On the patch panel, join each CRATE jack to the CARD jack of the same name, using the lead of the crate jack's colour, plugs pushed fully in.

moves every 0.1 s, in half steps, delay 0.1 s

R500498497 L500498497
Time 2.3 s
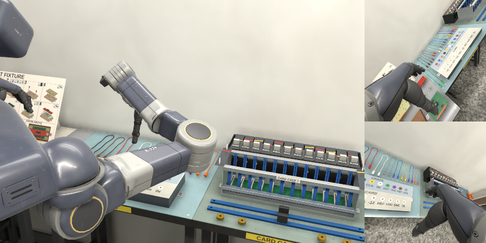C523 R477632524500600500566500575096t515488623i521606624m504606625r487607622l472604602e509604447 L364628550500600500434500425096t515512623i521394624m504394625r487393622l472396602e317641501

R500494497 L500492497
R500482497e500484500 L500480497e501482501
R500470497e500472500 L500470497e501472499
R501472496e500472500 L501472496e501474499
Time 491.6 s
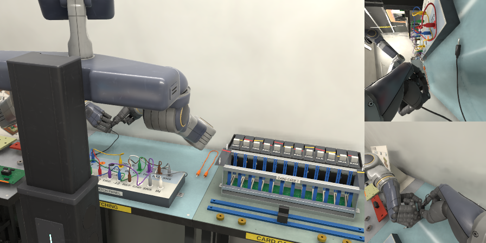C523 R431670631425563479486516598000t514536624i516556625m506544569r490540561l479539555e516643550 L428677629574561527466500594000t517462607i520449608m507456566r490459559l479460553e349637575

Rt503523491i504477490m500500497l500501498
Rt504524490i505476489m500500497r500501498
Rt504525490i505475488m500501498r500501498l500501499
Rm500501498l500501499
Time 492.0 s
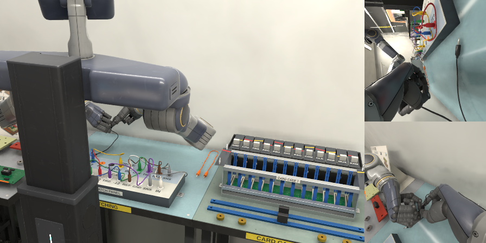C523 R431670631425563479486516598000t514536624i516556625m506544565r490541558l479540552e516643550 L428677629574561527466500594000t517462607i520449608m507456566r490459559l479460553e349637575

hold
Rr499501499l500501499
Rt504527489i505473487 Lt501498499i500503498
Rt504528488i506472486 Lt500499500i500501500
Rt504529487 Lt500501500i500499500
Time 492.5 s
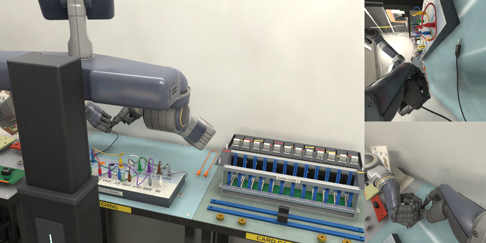C523 R431670631425563479486516598000t514536624i516556625m506545563r490542556l478541551e516643550 L428677629574561527466500594000t517462607i520449608m507456566r490459559l479460553e349637575

Ri505471485 Lt500503500i500498500
Lt500504500i500496500
Lt500505500i500494500
Lt500504500i499491500m500500504r500501503l500500502
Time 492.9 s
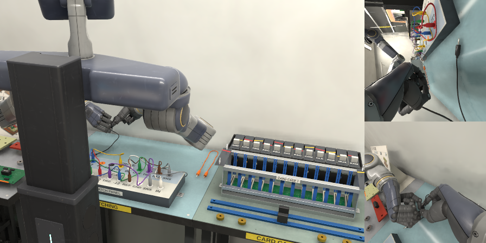C523 R431670631426563479486516598000t514537624i517556625m506545563r490543556l478542551e516643550 L428677629574561527466500594000t517464607i520447608m507456566r490459559l479460553e349637575

Lt500502500m500500506r500501505
Lm500500506l500501505
Li499499500m499500504r500500504
Ll501501504
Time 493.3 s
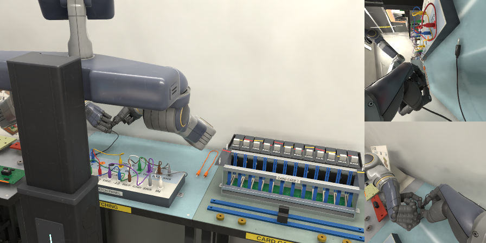C523 R431670631426563479486516598000t514537624i517556625m506545563r490543556l478542551e516643550 L428677629574561527466500594005t517468607i519438608m507456571r490460563l478460556e349637575

Lm500500502r500500502l500500502
L499496496m500500501
L489488494
L476476490
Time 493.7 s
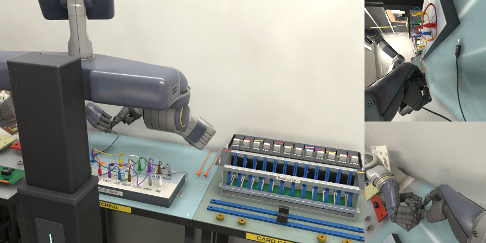C523 R431670631426563479486516598000t514537624i517556625m506545563r490543556l478542551e516643550 L428677629574561527466500594006t517468607i518438608m506457574r490460566l478461559e349637575

L465460484l501500500
L462452481e472482486
L469458486e476480490
L480468489
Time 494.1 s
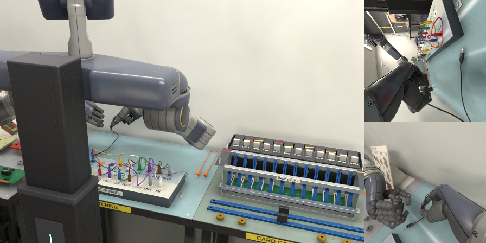C523 R431670631426563479486516598000t514537624i517556625m506545563r490543556l478542551e516643550 L420668626574561527466500594006t517468607i518438608m506457574r490460566l479461559e343635571

L490484493
hold
hold
hold
hold
